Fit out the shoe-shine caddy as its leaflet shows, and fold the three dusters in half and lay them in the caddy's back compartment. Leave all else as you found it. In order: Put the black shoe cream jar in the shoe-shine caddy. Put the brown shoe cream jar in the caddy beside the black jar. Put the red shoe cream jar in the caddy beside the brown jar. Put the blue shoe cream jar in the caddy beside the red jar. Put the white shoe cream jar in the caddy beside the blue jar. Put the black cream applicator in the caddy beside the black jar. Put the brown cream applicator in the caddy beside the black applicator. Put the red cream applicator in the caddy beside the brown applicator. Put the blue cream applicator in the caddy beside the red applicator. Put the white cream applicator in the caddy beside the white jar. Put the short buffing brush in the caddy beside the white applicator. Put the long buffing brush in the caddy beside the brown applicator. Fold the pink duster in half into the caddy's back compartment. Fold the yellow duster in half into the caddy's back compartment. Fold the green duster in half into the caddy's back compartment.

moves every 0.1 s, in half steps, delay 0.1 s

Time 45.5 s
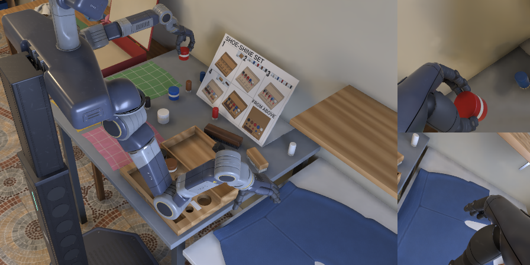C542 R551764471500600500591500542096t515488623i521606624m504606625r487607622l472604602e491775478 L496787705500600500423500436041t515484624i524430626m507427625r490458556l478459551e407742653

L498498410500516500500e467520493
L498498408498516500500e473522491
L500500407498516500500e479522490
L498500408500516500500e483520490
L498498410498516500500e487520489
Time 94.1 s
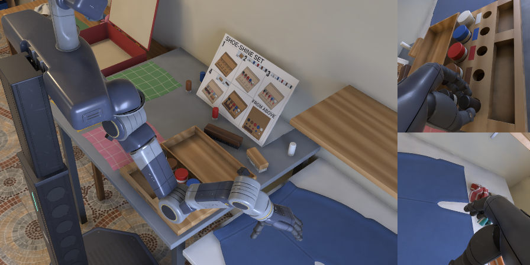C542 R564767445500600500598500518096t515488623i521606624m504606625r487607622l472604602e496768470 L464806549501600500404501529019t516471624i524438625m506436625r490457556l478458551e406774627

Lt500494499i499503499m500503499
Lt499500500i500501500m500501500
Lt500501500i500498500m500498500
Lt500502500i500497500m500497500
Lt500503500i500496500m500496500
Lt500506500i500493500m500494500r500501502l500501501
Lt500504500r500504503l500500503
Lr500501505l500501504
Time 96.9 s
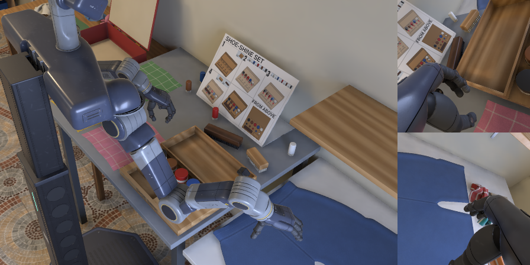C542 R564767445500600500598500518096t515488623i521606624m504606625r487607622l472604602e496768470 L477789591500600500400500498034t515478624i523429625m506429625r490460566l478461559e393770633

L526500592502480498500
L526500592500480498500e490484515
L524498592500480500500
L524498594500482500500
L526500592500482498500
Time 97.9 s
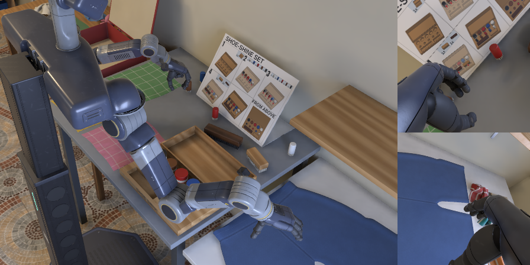C542 R564767445500600500598500518096t515488623i521606624m504606625r487607622l472604602e496768470 L491789639499600500407499464034t515478624i523429625m506429625r490460566l478461559e392761642

L524500592500480500500
L524498592502480500500
L523502586502482498500
L520506576502484498500
L514514557500488500500
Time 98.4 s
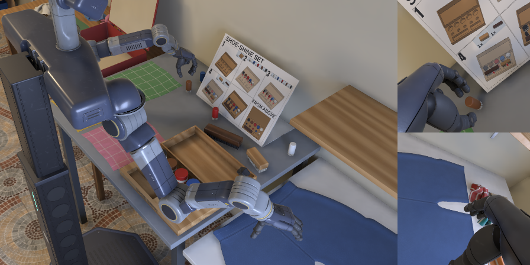C542 R564767445500600500598500518096t515488623i521606624m504606625r487607622l472604602e496768470 L498789664500600499415499448034t515478624i523429625m506429625r490460566l478461559e399756646

L508528533500492500500
L504536516e504506496
L499536506502498498500e497508494
L496528502
L496520500
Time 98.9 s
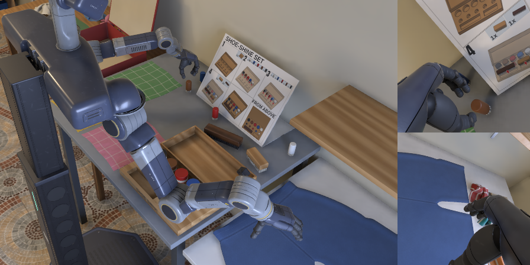C542 R564767445500600500598500518096t515488623i521606624m504606625r487607622l472604602e496768470 L501796673500600499418500442034t515478624i523429625m506429625r490460566l478461559e402756646

L498510500
hold
L498500498
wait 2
L498502500
L498508500
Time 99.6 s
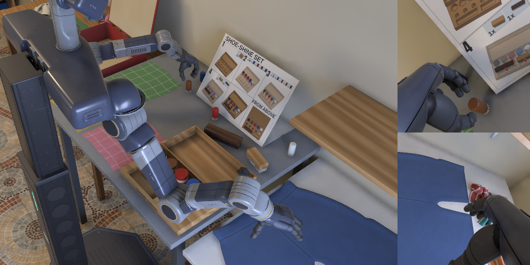C542 R564767445500600500598500518096t515488623i521606624m504606625r487607622l472604602e496768470 L501799673500600500419500442034t515478624i523429625m506429625r490460566l478461559e402757645

L498516498
L500524498
L500526500
L500526500
L500520500
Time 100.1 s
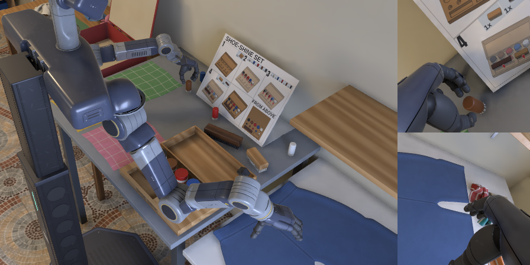C542 R564767445500600500598500518096t515488623i521606624m504606625r487607622l472604602e496768470 L501804673500600500419500442034t515478624i523429625m506429625r490460566l478461559e402759643

L500512500
hold
hold
hold
Lt500495500i500505500m500505500
hold
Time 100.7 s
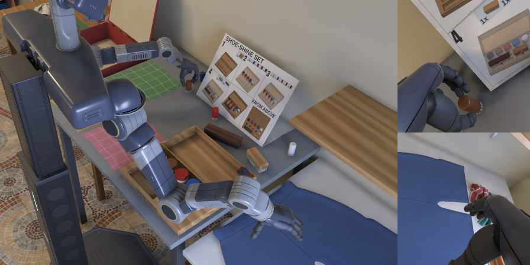C542 R564767445500600500598500518096t515488623i521606624m504606625r487607622l472604602e496768470 L502808673500600500419500442034t515478624i523429625m506429625r490460566l478461560e403760643

Lt500495500i500505500m500505500
Lt500495500i500505500m500505500
Lt500496500i500505500m500505500
Lt500501500i500505500m500503500
Lt500498499i500501499
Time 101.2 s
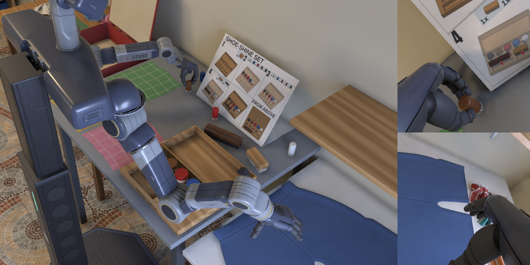C542 R564767445500600500598500518096t515488623i521606624m504606625r487607622l472604602e496768470 L502807673500600500419500442021t515472625i524437626m507436626r490460566l478461560e403760643

Lt501492498i500502499m500503499r500500499l501500499
Lt501487497i500503499m500504498r500500497l501500497
Lt501486497i499505499m500505498
Lt501488497i499506498m499506497r500500497
Lm499507497r500500497l500500498
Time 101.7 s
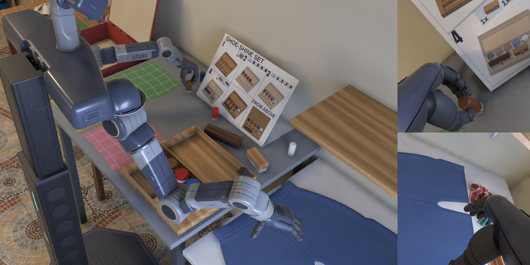C542 R564767445500600500598500518096t515488623i521606624m504606625r487607622l472604602e496768470 L502808673500600500419500442019t515470624i524437626m507436626r490460563l479461557e403760643

Ll501500498
Lr500500497l501499498
Li499505499r500500497l500499498
L498496500
L498492500r500499498l500500498
L498484498
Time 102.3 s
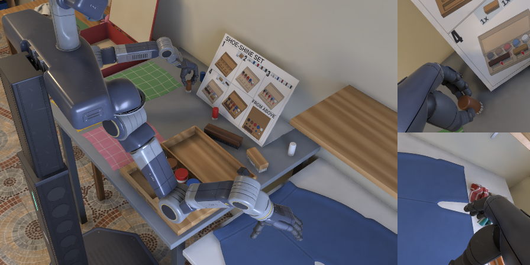C542 R564767445500600500598500518096t515488623i521606624m504606625r487607622l472604602e496768470 L502808673500600500419500442019t515470624i524437625m506436625r490460559l479460554e403760643

L496474498r499499498l500499498
L496464500
L498454500e504478518
L498444498r500498499l500499499
L498434496
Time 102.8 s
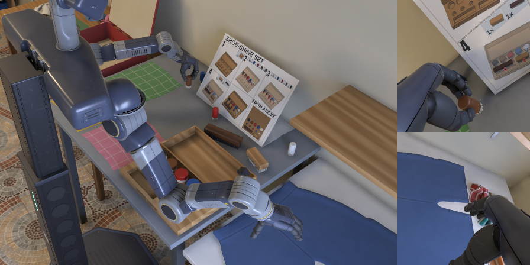C542 R564767445500600500598500518096t515488623i521606624m504606625r487607622l472604602e496768470 L502800673500600500419500442019t515470624i524437625m506436625r490459556l478459551e403757645

L494438485500504500500
L490452463500508500500
L486472441500512500500
L482488423500514502500e485510494
L481496414500516502500e483512492
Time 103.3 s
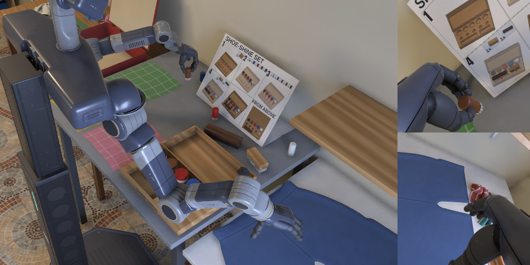C542 R564767445500600500598500518096t515488623i521606624m504606625r487607622l472604602e496768470 L500786665500600500416500446019t515470624i524437625m506436625r490457556l478458551e401754647

L479500412498516500500e485516490
L479500414498516500500
L481500414500518500500
L481500414500518500500
L481500414498516500500
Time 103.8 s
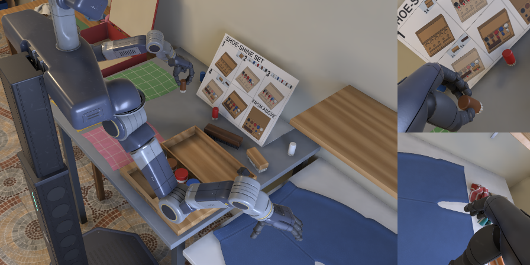C542 R564767445500600500598500518096t515488623i521606624m504606625r487607622l472604602e496768470 L496786642500600500408500460019t515470624i524437625m506436625r490457556l478458551e397759644

L481500414498516502500e501510492
L481500412500518502500e505506493
L479498414500518500500t500489497i499506498e507510491
L481498414498516500500e511512491
L481500414500516500500e517510490
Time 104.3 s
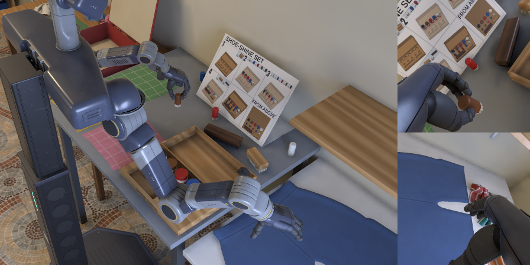C542 R564767445500600500598500518096t515488623i521606624m504606625r487607622l472604602e496768470 L491786620500600500404500473019t515470624i524437625m506436625r490457556l478458551e397763640

L481500414500518500500e519510490
L479500414498518500500e523508490
L479498414498516500500
L479500414500516500500
L481500414500518500500
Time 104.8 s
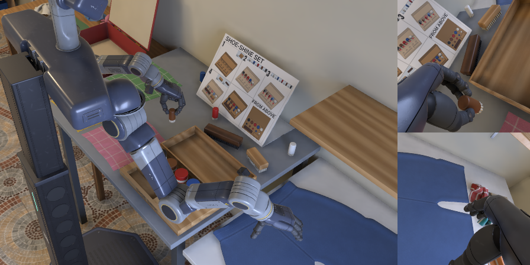C542 R564767445500600500598500518096t515488623i521606624m504606625r487607622l472604602e496768470 L487786596500600500401500489019t515471624i524438625m506436625r490457556l478458551e403765637

L481498414500518500500
L479500414500516500500
L479500414500516500500
L479500414498516500500e554502474
L479498414498516500500e555500470
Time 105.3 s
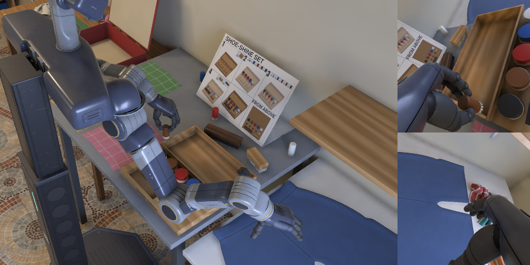C542 R564767445500600500598500518096t515488623i521606624m504606625r487607622l472604602e496768470 L481786570500600500400500506019t515471624i524438625m506436625r490457556l478458551e415768631

L481498416500518500500
L481500416500518500500
L479500416500516500500
L480506424500514500500
L484516439498512500500
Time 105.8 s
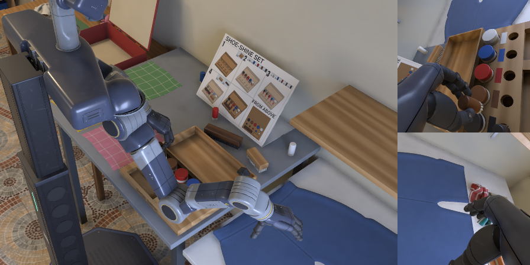C542 R564767445500600500598500518096t515488623i521606624m504606625r487607622l472604602e496768470 L476786547500600500402499522019t515471624i524438625m506436625r490457556l478458551e430769621

L490530461498508500500
L494540481e490506499
L495542494500502498500e485506506
L496536500
L498528500
